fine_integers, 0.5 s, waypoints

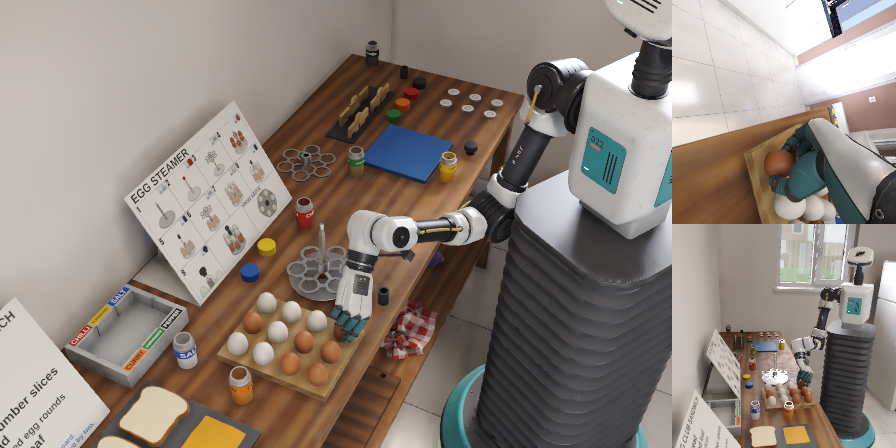R 524 -197 41, 37 -17 -91, 43 90 1, 21, tips 15 21 124, 15 71 125, 7 43 65, -10 41 58, -22 40 53. Base. Camera 1077 674 1268, -39 -63 -67, -85 53 -1
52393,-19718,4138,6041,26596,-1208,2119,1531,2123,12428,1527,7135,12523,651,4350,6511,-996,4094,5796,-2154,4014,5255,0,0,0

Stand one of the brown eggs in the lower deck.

52277,-19778,4354,6040,26601,-1211,665,1705,3510,12132,1661,5776,12199,651,4450,6311,-996,4194,5596,-2169,4156,5110,0,-1,5
